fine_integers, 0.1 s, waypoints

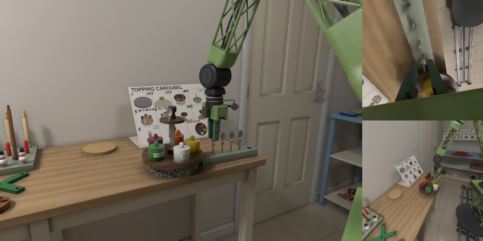R 640 -84 89, 0 0 -100, -90 43 0, 26. Base. Camera 154 669 376, 64 -74 -23, -76 -65 0
64019,-8402,8912,-16801,26525,9,2600,0,0,0

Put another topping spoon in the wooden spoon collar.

64071,-8318,8618,-16753,26573,-71,2600,4,11,-2
